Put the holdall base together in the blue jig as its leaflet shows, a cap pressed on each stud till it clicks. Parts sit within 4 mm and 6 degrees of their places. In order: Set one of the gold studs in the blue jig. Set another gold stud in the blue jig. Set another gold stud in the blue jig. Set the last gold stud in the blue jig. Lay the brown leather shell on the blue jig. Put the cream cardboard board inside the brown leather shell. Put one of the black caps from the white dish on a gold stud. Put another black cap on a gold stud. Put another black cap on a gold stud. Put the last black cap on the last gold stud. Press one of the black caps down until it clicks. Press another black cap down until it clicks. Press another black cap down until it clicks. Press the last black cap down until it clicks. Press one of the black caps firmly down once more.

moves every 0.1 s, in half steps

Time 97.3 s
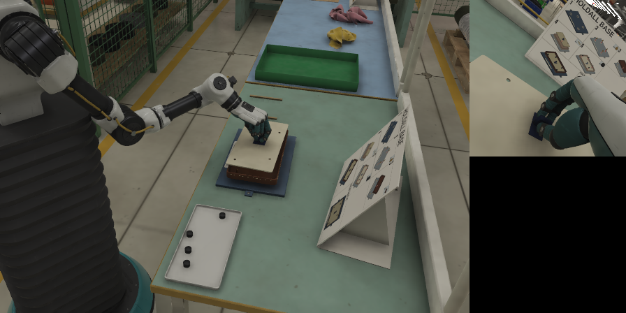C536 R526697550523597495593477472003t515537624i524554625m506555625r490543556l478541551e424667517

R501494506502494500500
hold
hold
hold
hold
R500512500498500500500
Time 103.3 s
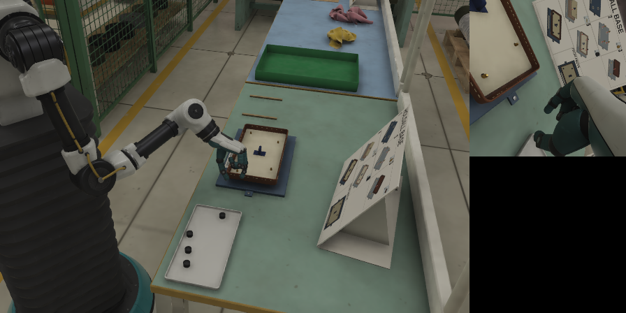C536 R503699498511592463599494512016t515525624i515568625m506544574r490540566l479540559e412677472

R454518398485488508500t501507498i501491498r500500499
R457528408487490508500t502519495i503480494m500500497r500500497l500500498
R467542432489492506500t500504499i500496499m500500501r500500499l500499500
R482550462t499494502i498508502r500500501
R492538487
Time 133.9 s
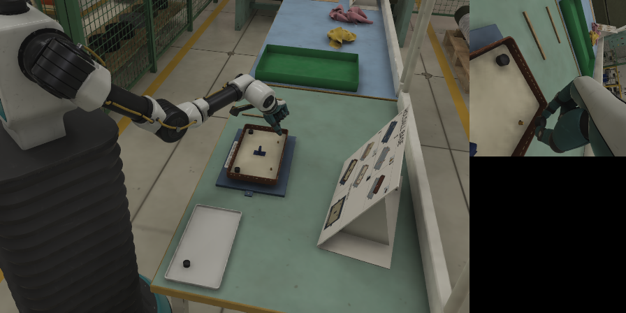C536 R544701568545589497506500600005t516531624i516560626m506544567r490541560l479540554e456654502

hold
hold
hold
Rt500507498m500500501r500500501l500500501
hold
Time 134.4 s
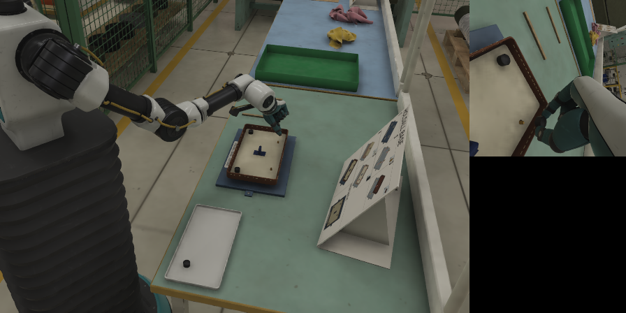C536 R543701568545589497506500600005t515532624i516560626m506544568r490541560l479540554e456653502

hold
hold
hold
hold
R496514497
R495532495
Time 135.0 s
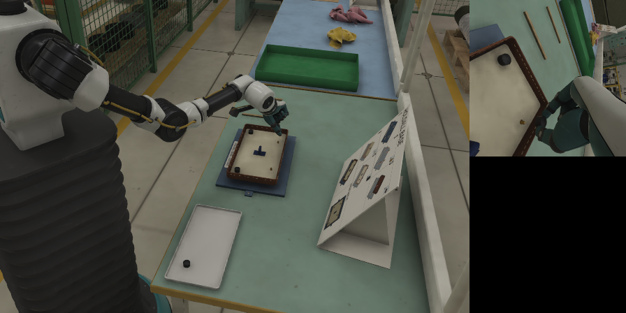C536 R543703568545589497506500600005t515532624i516560626m506544568r490541561l478540555e456653502

R495538495
R498530498
R498520500
R496514501t500505499i500495499
R496506501t500502500i500498500
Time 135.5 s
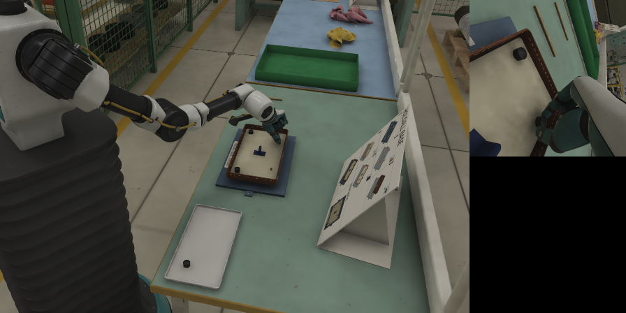C536 R543710567545589497506500600005t515532624i515560626m506544568r490541561l478540555e456653502

Rt500499500i500501500
Rt500497500i500503500
Rt500495499i499505499
Rt500495500i499507499m500500502r500500502l500500502
Rt500499500i499504499r500499503
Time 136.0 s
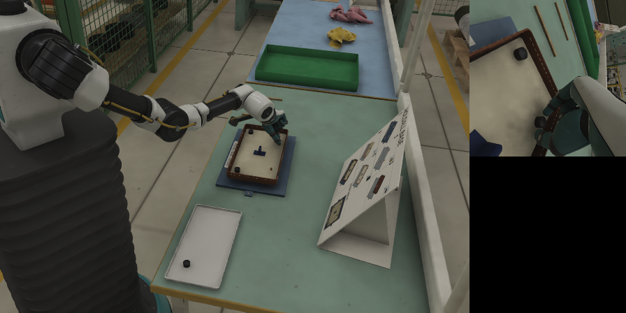C536 R543710567545589497506500600014t515526624i515566626m506544569r490541562l478540556e456653502

Rm500500502r500498503
Ri500499500m500500502r500499503l500500502
Rm500500502
Rm500500502
Rm500500502r500500501l501500501
Rm500500502
hold
R495482493500504500500t500498500i500502500m500500501l500499501
R492454483500508500500m500500501
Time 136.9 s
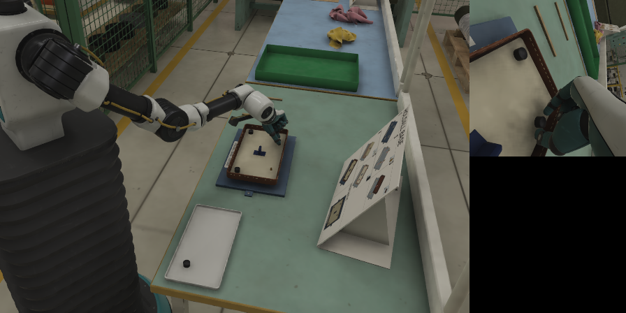C536 R543709567545589497507500600012t515527624i515566625m506544573r490540566l479540559e456654502

R482442456500516500500
R470452423500528500500
R460476396500536500500
R459490384500542500500
R458496380498542500500
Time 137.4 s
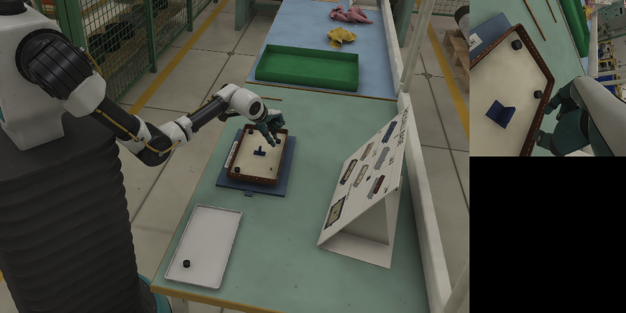C536 R537701552544589489525499597015t515526624i515568625m506544574r490540566l478539560e444668490

R459500382498544500500
R459498382498544500500
R459500382498544500500
R457498383498542500500
R453500383498544500500
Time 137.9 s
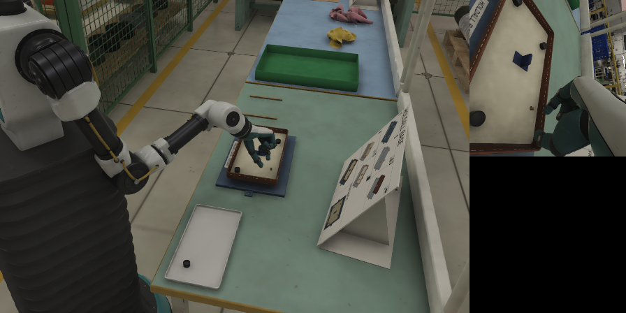C536 R526701520536589474560499580015t515526624i515568625m506544574r490540566l478539560e431678474

R451498385498544500500
R449498388498544500500
R446498390498542500500
R442500391498544500500
R438500391498544500500
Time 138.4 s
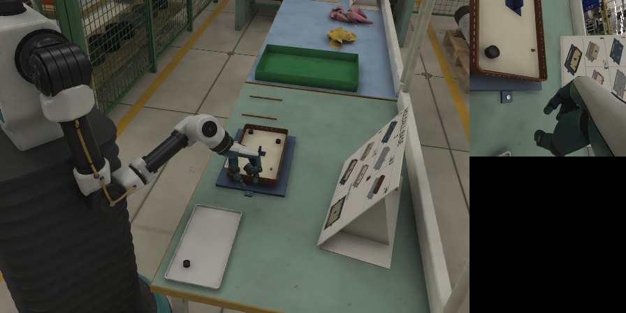C536 R514701493525589463584499554015t515526624i515568625m506544574r490540566l478539560e419681456

R438500395498544500500
R434500396498542500500
R432498398498542500500
R430498398498542502500
R428498398498544502500
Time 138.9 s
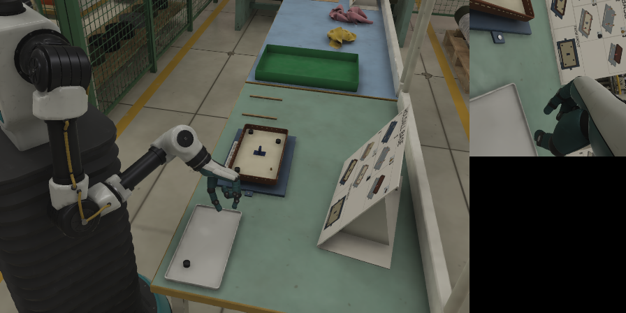C536 R497701468511590457597499522015t515526624i515568625m506544574r490540566l478539560e408678436

R428500398498544502500
R429500400498542500500
R429504400498542500500
R429508400496542501500
R441524417496536502500
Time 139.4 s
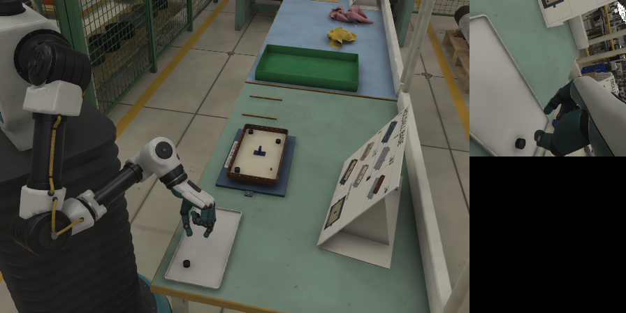C536 R480702443495590456599499488015t515526624i515568625m506544574r490540566l478539560e401666412

R459542445498524502500
R481544474498514500500
R493526493
R498508502
hold
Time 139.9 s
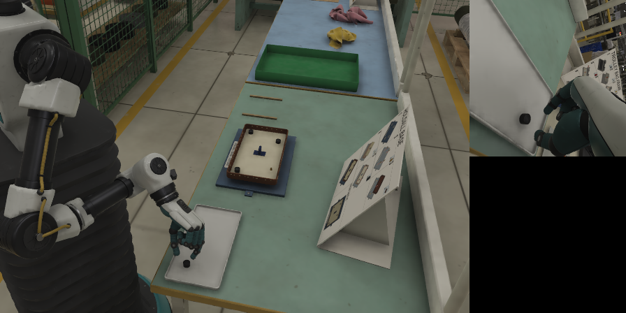C536 R474709435489589456597500476015t515526624i515568625m506544574r490540566l478539560e397662407

hold
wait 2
R501498506
R503498506
R503498506
hold
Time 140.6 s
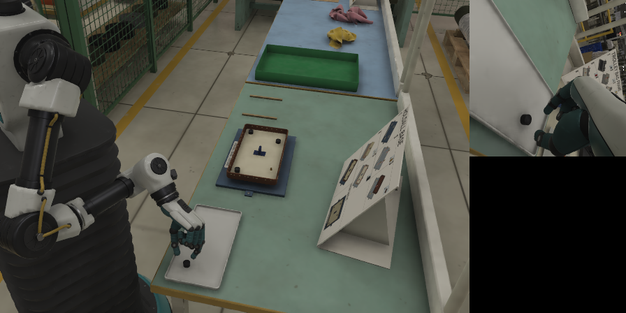C536 R474709436489589456597500476015t515526624i515568625m506544574r490540566l478539560e398662408

hold
hold
R501518504
R501538504
R501544504
